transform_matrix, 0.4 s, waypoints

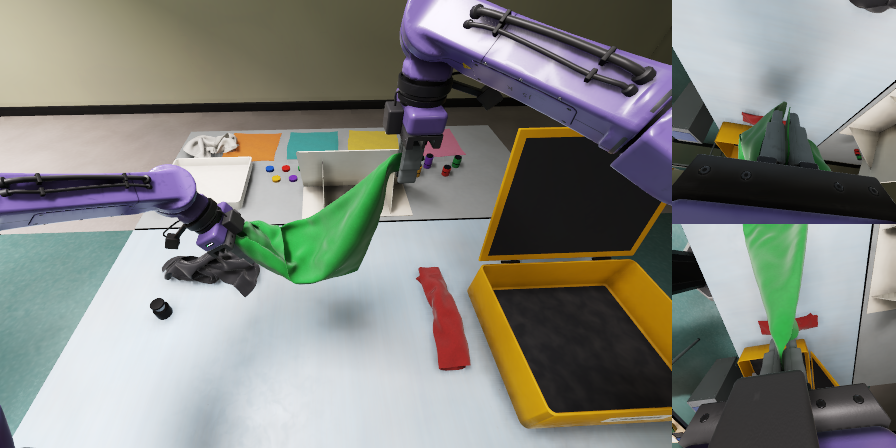R 547 -42 496, 0 0 -100, 98 21 0, 7. L 501 250 281, 10 -49 -87, 98 21 0, 7. Base. Head 9 46. Camera 130 12 791, 69 10 -72, 15 -99 0
right matrix: -0.209 0.978 0.001 0.547 0.978 0.209 -0.001 -0.042 -0.001 0.001 -1.000 0.496; gripper: 0.007
left matrix: -0.180 0.978 0.104 0.501 0.848 0.208 -0.487 0.250 -0.498 0.001 -0.867 0.281; gripper: 0.007
base: 0.000 0.000 0.000
head: 0.151 0.800

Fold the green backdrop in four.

right matrix: -0.208 0.978 0.001 0.553 0.978 0.208 -0.001 -0.067 -0.001 0.001 -1.000 0.440; gripper: 0.000
left matrix: -0.197 0.980 0.041 0.483 0.958 0.201 -0.206 0.300 -0.210 -0.002 -0.978 0.341; gripper: 0.003
